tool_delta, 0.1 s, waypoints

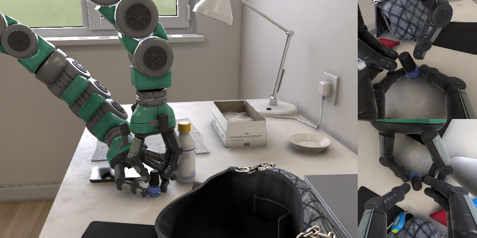R -53 337 698, 1 100 0, 82 -1 57, 25, tips 0 -22 145, 12 20 147, -12 20 147. L -68 372 696, 48 37 -79, -88 21 -43, 36, tips 0 12 143, 12 -53 146, -12 -29 148. Camera 390, 0 30 95, 100 2 0

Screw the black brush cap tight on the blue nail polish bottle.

R502500502501500500502t500500500i500505501m500501500 L502501501499500501485t500487494i500502500m500525492
